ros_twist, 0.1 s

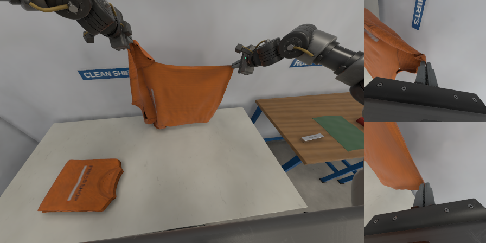R 757 -346 527, 80 15 -58, 60 -23 77, 2. L 752 147 661, 85 -13 -51, 52 9 85, 3. Base. Head -6 48. Camera 129 -8 827, 67 -7 -74, -10 -99 0

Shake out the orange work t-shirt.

right_twist: {linear: {x: -0.098, y: -0.076, z: -0.096}, angular: {x: -0.01, y: 0.10, z: 0.01}}
right_gripper: {position: 0.000}
left_twist: {linear: {x: -0.100, y: -0.075, z: -0.107}, angular: {x: 0.02, y: 0.12, z: -0.04}}
left_gripper: {position: 0.003}
cmd_vel: {linear: {x: 0.000, y: 0.000}, angular: {z: 0.00}}
head: {pan: 0.00, tilt: 0.00}
